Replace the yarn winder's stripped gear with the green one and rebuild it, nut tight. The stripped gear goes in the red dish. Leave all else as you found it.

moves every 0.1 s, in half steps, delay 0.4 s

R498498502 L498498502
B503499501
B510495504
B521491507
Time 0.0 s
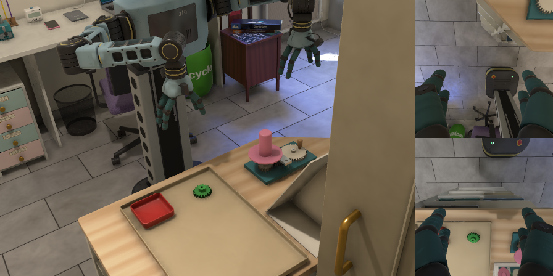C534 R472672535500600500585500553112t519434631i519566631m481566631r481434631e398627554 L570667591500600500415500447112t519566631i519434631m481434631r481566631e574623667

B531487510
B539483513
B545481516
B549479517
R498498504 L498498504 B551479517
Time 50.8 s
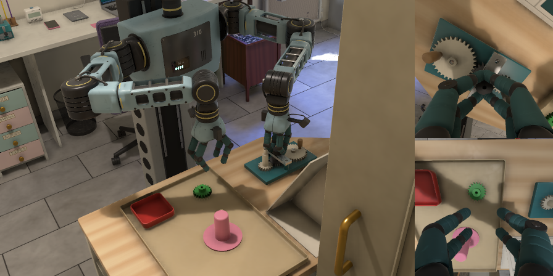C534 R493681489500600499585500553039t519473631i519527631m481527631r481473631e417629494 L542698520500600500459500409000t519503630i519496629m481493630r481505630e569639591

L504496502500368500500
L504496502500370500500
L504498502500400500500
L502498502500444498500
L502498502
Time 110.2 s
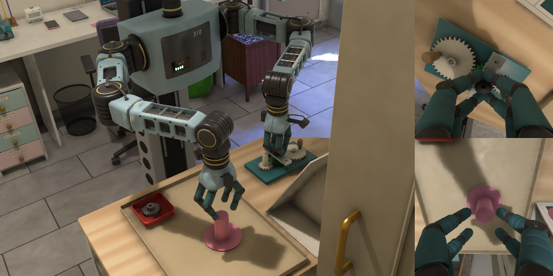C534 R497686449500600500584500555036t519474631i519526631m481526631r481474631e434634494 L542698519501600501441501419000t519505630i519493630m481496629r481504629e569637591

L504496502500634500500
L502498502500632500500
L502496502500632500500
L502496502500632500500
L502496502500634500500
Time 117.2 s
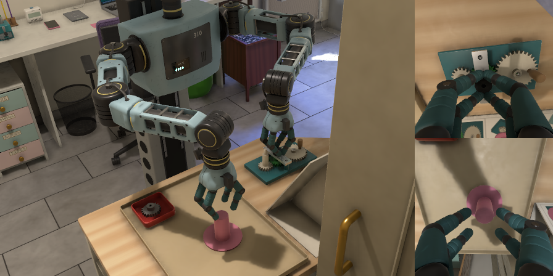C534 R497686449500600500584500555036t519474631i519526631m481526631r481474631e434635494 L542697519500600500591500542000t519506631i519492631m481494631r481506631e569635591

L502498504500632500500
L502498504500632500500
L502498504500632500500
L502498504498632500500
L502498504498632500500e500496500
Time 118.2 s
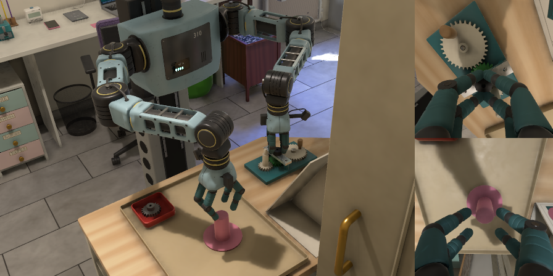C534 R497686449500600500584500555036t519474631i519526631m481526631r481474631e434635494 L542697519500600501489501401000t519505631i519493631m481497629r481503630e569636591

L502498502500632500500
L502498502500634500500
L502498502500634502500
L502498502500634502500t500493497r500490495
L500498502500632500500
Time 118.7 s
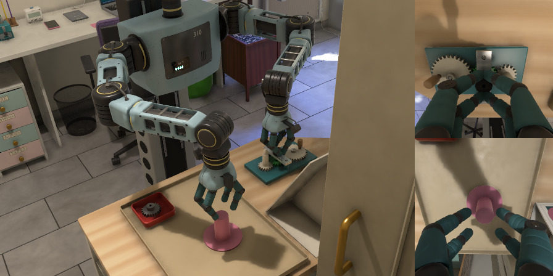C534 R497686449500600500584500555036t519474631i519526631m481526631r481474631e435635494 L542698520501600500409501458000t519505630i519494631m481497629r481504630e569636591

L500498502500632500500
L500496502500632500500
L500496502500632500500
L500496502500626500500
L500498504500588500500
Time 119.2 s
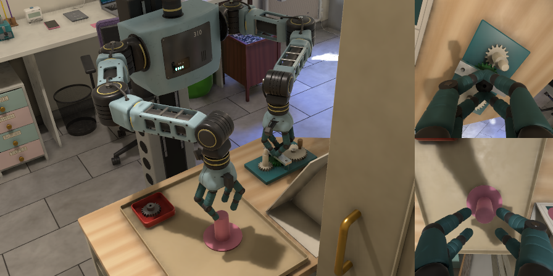C534 R497686449500600500584500555036t519474631i519526631m481526631r481474631e434635494 L542698519500600500417500556000t520503630i519495630m481498629r481505630e569637591

hold
hold
Lt499498499i500508497m500505498r500493497
hold
Lm500504498
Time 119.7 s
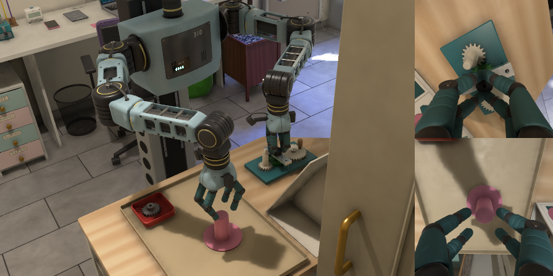C534 R497686449500600500584500555036t519474631i519526631m481526631r481474631e434635494 L542698519500600500496500600000t520502630i519495630m481498629r481505630e569637591

Lt499501500i500504498m500501499r500497498
Lt499507501i500497499m500494501r500504500
Lt499511501i500492500m500489501r500509501
Lt499511501i500491500m500489502r500510501
Lt499509501i500491501m500489502r500510501
L502498502t499504501i500493501m500493501
Lt499500500i500498500m500498500r500502500
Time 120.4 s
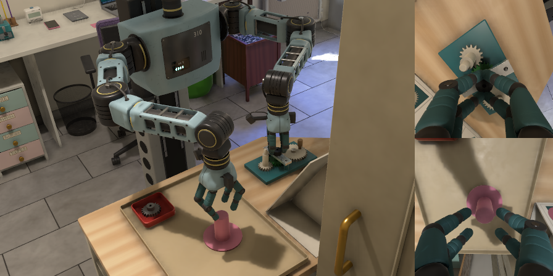C534 R497686449500600500584500555036t519474631i519526631m481526631r481474631e434635494 L542698519500600500502500600000t520504630i519494631m481496630r481505630e569637591

R500500504 L500496502t500499500i500501500m500501500r500499500
R500514504 L498490502500484500500
R502528504 L498482504500464500500
R502542504 L500484504500426500500t500499500
R502546504 L500490502498394500500
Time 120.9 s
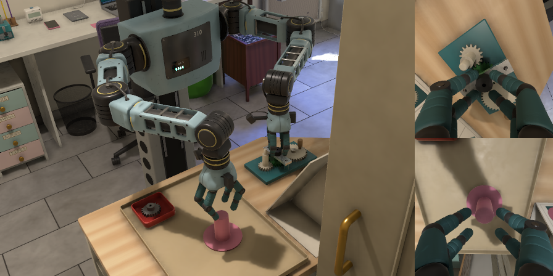C534 R497686449500600500584500555036t519474631i519526631m481526631r481474631e434635494 L542697519500600500502500600015t518516631i519484631m481484631r481516631e569637591

R500544504 L500496502498374500500e498494498
R500534502 L500498502498368500500
R498520502 L500498504500366500500
L500498504500364500500
L500498504500364500500
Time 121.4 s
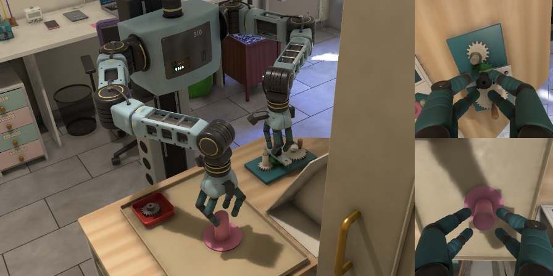C534 R498693449500600500584500555036t519474631i519526631m481526631r481474631e435637494 L542695519500600500464500593012t518514631i519486631m481486631r481514631e569636591

R500498504 L500500502498364500500
L500500502498364500500
L500500502498364500500
L500498504500364500500
L500498504500364500500e496492496
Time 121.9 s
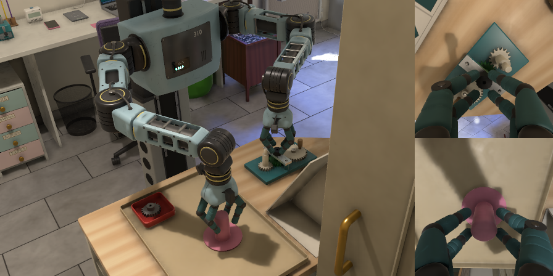C534 R497698449500600500584500555036t519474631i519526631m481526631r481474631e435639494 L542695519501600500404501527012t518514631i519486631m481486631r481514631e569635591

L500498502500366500500
L500498502500366500500
L500500502500364500500
L500500504500364500500
L500498504500364500500
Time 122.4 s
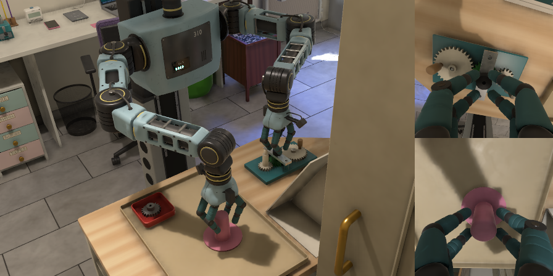C534 R498698449500600500584500555036t519474631i519526631m481526631r481474631e435639494 L542695519500600500436501423012t518514631i519486631m481486631r481514631e569635591

L500498504500364500500
L500498502500364500500
L500500502500364500500
L500500502500366500500
L500498502500366500500
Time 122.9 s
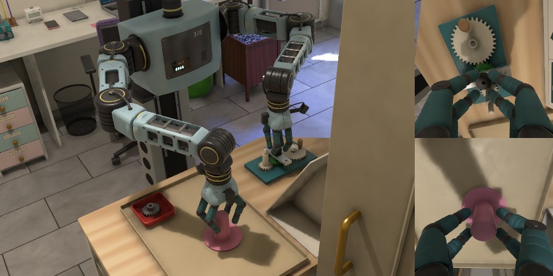C534 R498698449500600500584500555036t519474631i519526631m481526631r481474631e435639494 L542695519500600501535501406012t518514631i519486631m481486631r481514631e569634591

L500498502500364500500
L500500504500370500500
L500508504500394500500
L500516504500426500500e498502498
L500514502500460500500e498500500
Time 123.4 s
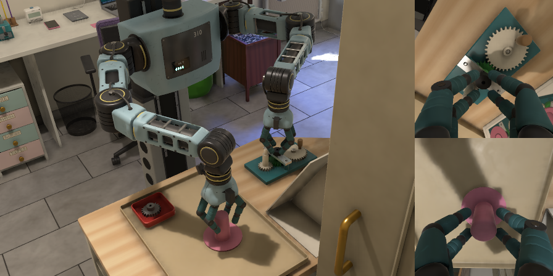C534 R498698449500600500584500555036t519474631i519526631m481526631r481474631e435639494 L542695519500600501598500482012t518514631i519486631m481486631r481514631e569633591

L500508502498482500500
hold
hold
hold
Lt500495500i500505500m500506500r500495500
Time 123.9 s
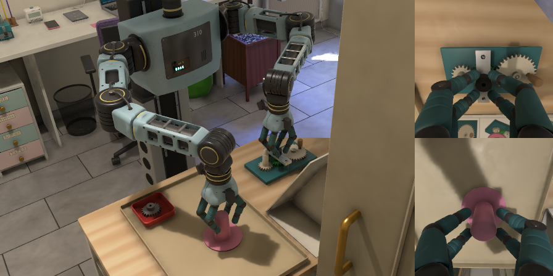C534 R498698449500600500584500555036t519474631i519526631m481526631r481474631e435639494 L542697519500600501585500553012t518514631i519486631m481486631r481514631e569633591

hold
Lt500495500i500505500r500495500
Lt500501500i500501500m500506500r500495500
Lm500505500r500495500
Lr500495500
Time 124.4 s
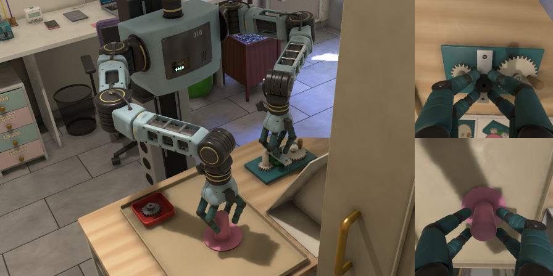C534 R498698449500600500584500555036t519474631i519526631m481526631r481474631e435639494 L542697519500600500584501555008t518512631i519488631m481488631r481512631e569633591

Lt500494498i500506498m500503498r500497498
Lt500491497i500510496m500508495r500494496
L502498504500508500500r500493495
L502498504500546500500i500509496m500508496r500493496
L502498502500588500500r500493497
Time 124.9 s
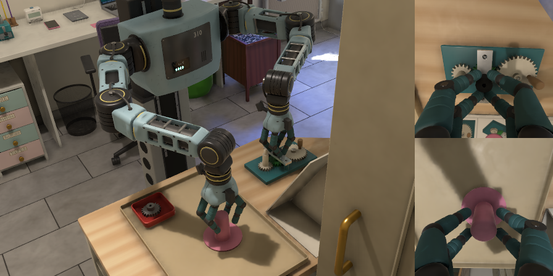C534 R498698449500600500584500555036t519474631i519526631m481526631r481474631e435639494 L542697519500600500584501555007t518512632i519489632m481493632r481507632e569633591

L500498502500618500500t500496498i500509496m500509496r500492496
L500498502500630500500t500495498i500510496m500510495r500491496
L500498502500632500500i500511495m500511494r500489495
L500498502500632500500t499495498m500511495
L500496502500632500500t499495498
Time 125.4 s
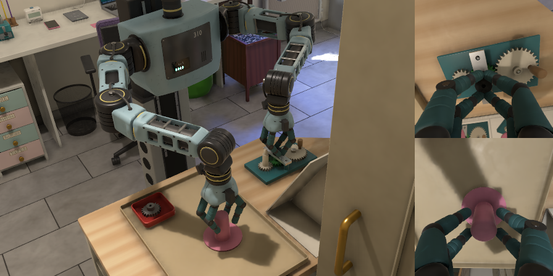C534 R497698449500600500584500555036t519474631i519526631m481526631r481474631e435639494 L542698519499600500597501524000t519507630i519492630m481494630r481507630e569634591

L502496504498632500500
L502498504498634500500
L502498504498634500500
L502498502500632500500
L502496502500632500500
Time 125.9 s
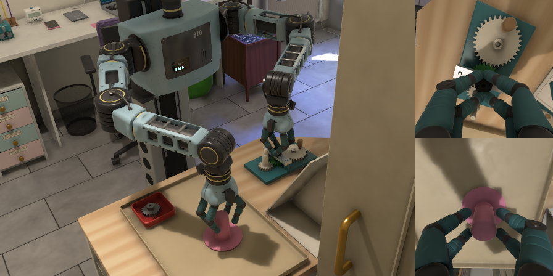C534 R497698449500600500584500555036t519474631i519526631m481526631r481474631e435639494 L542698519499600501579501438000t519506630i519493630m481498629r481504629e568635591

L502496502500632500500
L502498502498632500500
L502498502498632500500
L502496502498632500500
L502496502500634500500
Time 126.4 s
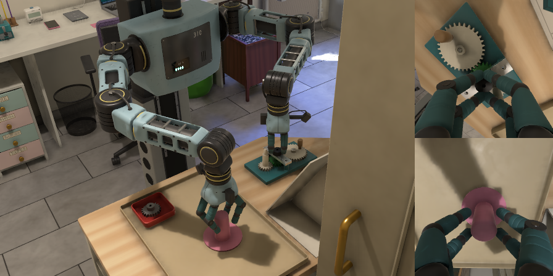C534 R497698449500600500584500555036t519474631i519526631m481526631r481474631e435639494 L542698519500600501478501402000t519506630i519493630m481498629r481504629e568636591

L502498502500634500500
L502498500498632500500e500496502
L502496500498632500500
L502496502498632500500
L500496502500634500500
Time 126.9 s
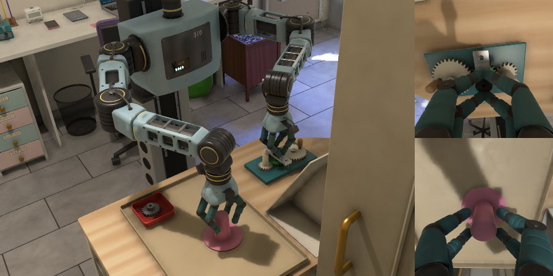C534 R498698449500600500584500555036t519474631i519526631m481526631r481474631e435639494 L542698520500600501405501468000t519506630i519493630m481498629r481505629e569636591

L500498502500634500500
L500496502500632500500
L500496502500632500500
L500496502500624500500
L500498502500588500500
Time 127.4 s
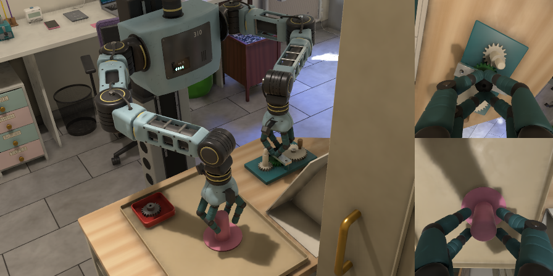C534 R498698449500600500584500555036t519474631i519526631m481526631r481474631e435639494 L542698520500600500423500564000t519506630i519493630m481498629r481505630e569636591

hold
L500496502500514500500
hold
Lt499496498i500507497m500504498r500494498
Rt500505500i500495500m500496500r500505500 Lr500495498
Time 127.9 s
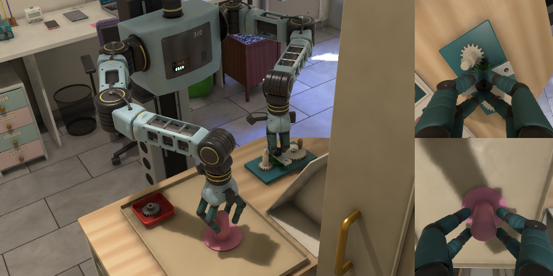C534 R498698449500600500584500555036t519474631i519526631m481526631r481474631e435639494 L542698519500600500496500600000t519506630i519493630m481498629r481505630e569636591

Lt499499499i500503498m500500499r500498499
Ri500495500m500496500 Lt499504500i500497500m500493501r500504500
Rt500504500i500495500m500496500r500505500 Lt499507501i500493501m500488502r500509501
Rt500504500i500495500m500496500r500505500 Lt499507501i500493501m500487502r500510501
Rt500504500i500495500m500496500 Lt500506501i500493501m500488502r500509502
Rt499504500i500495500m500496500r500504500 Lr500505501
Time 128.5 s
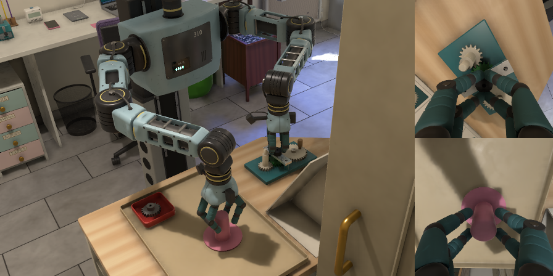C534 R498698449500600500584500555030t519477631i519523631m481524631r481477631e435639494 L542698519500600500502500600000t519507630i519493630m481498629r481505630e569636591

Rt499504500i500498500m500496500r500505500 Lt500501500i500499500m500499500r500501500
Rt500499500i500500499m500496500r500499500 Lt500499500r500499500
Rt500501500i500498499m500499500r500501500 Li500501500
Rt500505498i500491497m500494498r500507497
Rt500509497i500486495m500490496r500513495 Lm500501500
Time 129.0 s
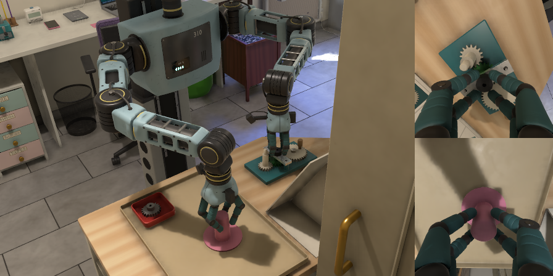C534 R498698449500600500584500555020t519482631i519518631m481519631r481482631e435639494 L542697519500600500502500600013t518515631i519486631m481485631r481514631e569636591

R500496504i500487496 L500498504500498500500
R500478504m500490496r500511496 L500490504500484500500
R500456504 L502482504500464500500
R500428504 L500482504498426500500
R498410510 L500490504498394500500
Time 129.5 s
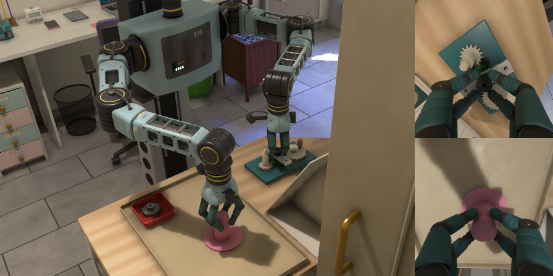C534 R498698449500600500584500555015t519484631i519516631m481516631r481484631e435639494 L542697519500600500502500600012t519514631i519486631m481485631r481514631e569636591

R497404532 L500496504500374500500
R494410558i500487495m500489496r500512495 L500498502500368500500
R491430586t499508497i500485494m500488495r500514494 L500498502500364500500e496496496
R488452606502500500500t499509497i500484494m500486495r500515494 L500498504498364500500
R486468616m500487495 L500498504498364500500
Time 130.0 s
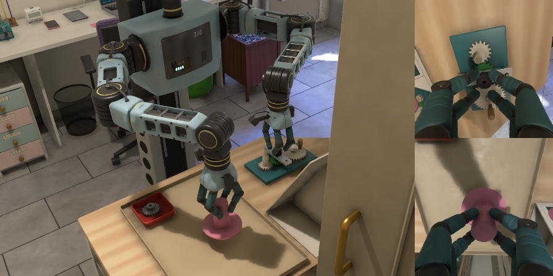C534 R497685450500600499584500555014t519485630i519515631m481515630r481485630e434635494 L542695519500600499455501589012t519514631i519486631m481486631r481514631e569635592

R486476618 L500500504500364500500
R486482612 L500500502500364500500
R488484600 L500500502500364500500
R491488582 L500498502500366500500
R494490562 L500498502500366500500e498494500
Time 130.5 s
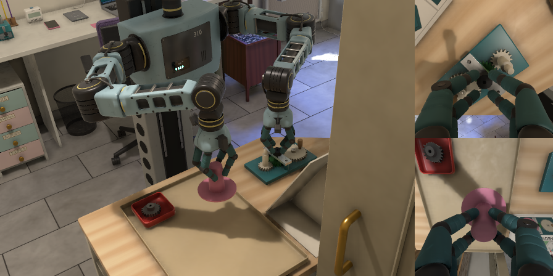C534 R495672470501600499584500555013t519486630i519515631m481515630r481485630e424630494 L542695520500600500400501506012t519514631i519486631m481486631r481514631e569635591

R497494538 L500498502500364500500
L500500502500364500500
L500500502500364500500
L500498502500364500500
L500498504500364498500
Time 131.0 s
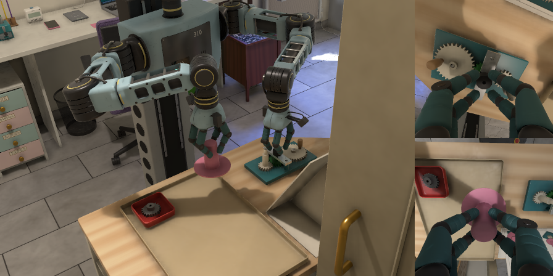C534 R493670488500600499584500555013t519486630i519515631m481515630r481485630e418630494 L542695519500600501444501417012t519514631i519486631m481486631r481514631e569634591

L500498504500366498500
L500498504500366500500
L500498502500364500500
L500500502500364500500e496492496
L500500502500364500500
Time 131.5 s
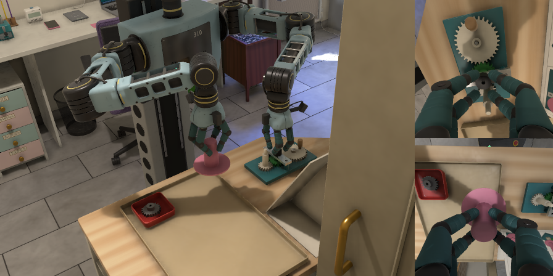C534 R493670489500600500584500555013t519486630i519515631m481515630r481485630e418630494 L542695519500600501535501406012t519514631i519486631m481486631r481514631e569633591

L500500504500364500500
L500500504498370500500
L500508504500394500500
L502516502500426500500
L500516502500460500500
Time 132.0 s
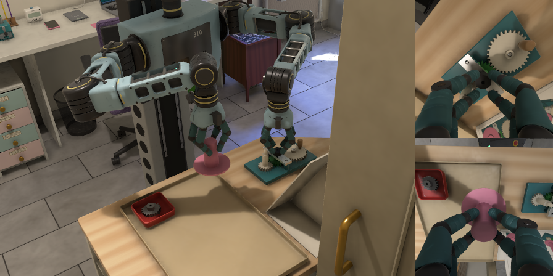C534 R493670489500600500584500555013t519486630i519515631m481515630r481485630e418630494 L542695519500600501600500493012t519514631i519486631m481486631r481514631e568632591

hold
hold
L500498504
hold
Lt500495500i500505500m500505500r500495500
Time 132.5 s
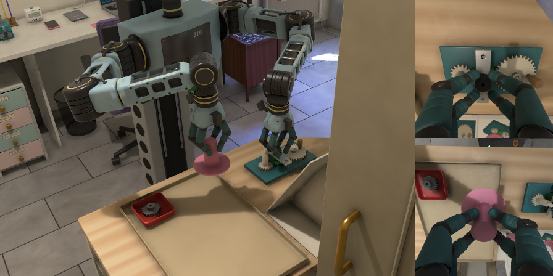C534 R493670489500600500584500555013t519486630i519515631m481515630r481485630e418630494 L542697519500600500584500554012t519514631i519486631m481486631r481514631e568632591

hold
Lt500495500i500505500m500505500r500495500
Lt500495500i500500499m500505500r500495500
Lt500500499m500505500r500495500
Lm500505500r500495500
Lt500496498i500507498m500505498r500496498
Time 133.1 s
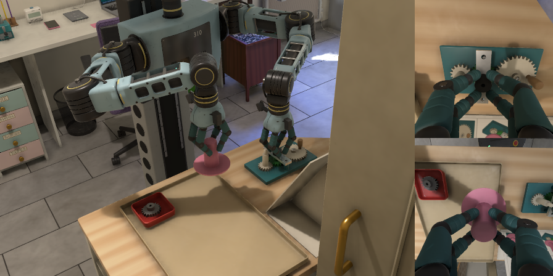C534 R493670489500600500584500555013t519486630i519515631m481515630r481485630e418630494 L542698519500600500584500555006t519510631i519488632m481489631r481510631e569632591

Lt500492498i500512497m500508496r500493496
L500498502500506500500
L500498502500544500500m500507496
L500498502500588500500i500509496m500508496r500492496
L500498502500618500500t499495498
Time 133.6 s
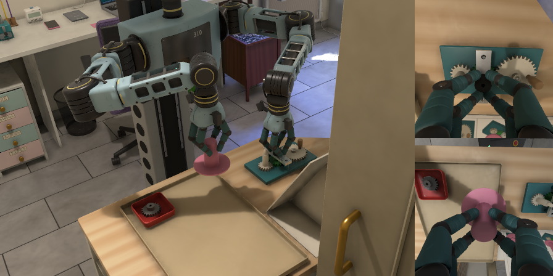C534 R493670489500600500584500555013t519486630i519515631m481515630r481485630e418630494 L542698519500600500584500554006t519510631i519488631m481492632r481507632e569632591

L500498502500630500500i500510496m500509496r500491496
L500498504500632500500t499494497i500511495m500509496r500491496
L500498504500632500500t500493497i500512495r500491496
L502498504500632500500m500509496
L502498504500634500500
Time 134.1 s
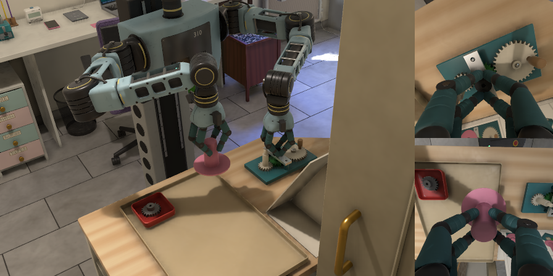C534 R493670489500600500584500555013t519486630i519515631m481515630r481485630e418630494 L542698519500600500600500505000t519505630i519492631m481495630r481504630e568633591

L502498504500634500500r500491496
L502498504500632500500
L502498504500632500500t499494497m500508496
L502498504500632500500
L502498504498632500500t499495498i500511495m500508496
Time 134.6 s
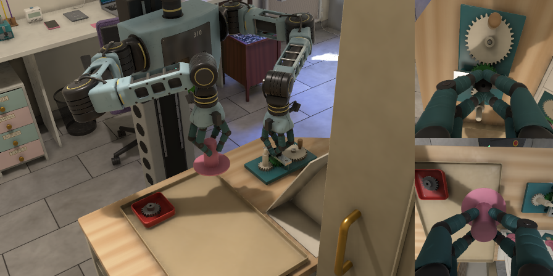C534 R493670489500600500584500555013t519486630i519515631m481515630r481485630e418630494 L542698519500600501556501417000t519505630i519492631m481497630r481503630e568634591

L504498504498632500500
L504498502500632500500r500491495
L504498502500634500500i500511495m500508496r500490495
L502498502500634500500e498496498
L502498502500632500500
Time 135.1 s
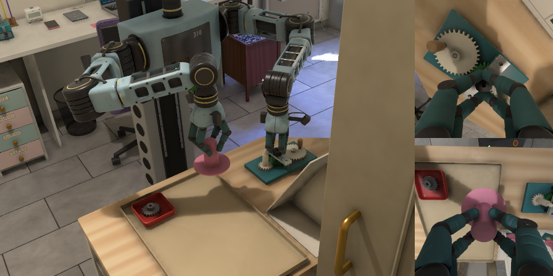C534 R493670489500600500584500555013t519486630i519515631m481515630r481485630e418630494 L542698519500600501459501409000t519503629i519494630m481498629r481504630e568635591

L502498502500632500500
L502498502500632500500
L502498502500632500500
L502498502500632500500
L502498502500634500500
